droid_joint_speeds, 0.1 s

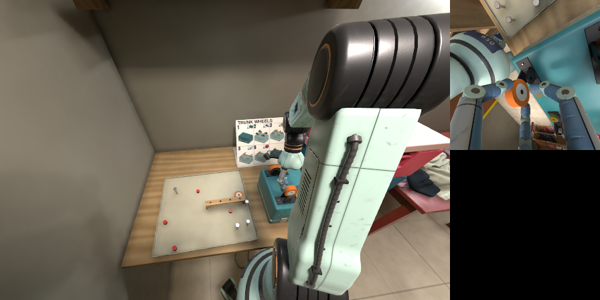R joints 50 10 123 -3 65 41, 152 -243 242, -34 20 -92, -4 -98 -20, 39, tips 0 -32 146, 15 8 142, -28 18 147. Torso joints 282. Base. Camera 38 160 757, 58 -44 -69, -60 -80 0

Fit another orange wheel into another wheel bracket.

[-0.01, 0.02, 0.05, 0.01, -0.10, 0.01, 0.84, 0.000, 0.000, 0.000, 0.000, 0.000, 0.000, 0.000, 0.000, 0.000, 0.000, 0.000, 0.000, 0.00]
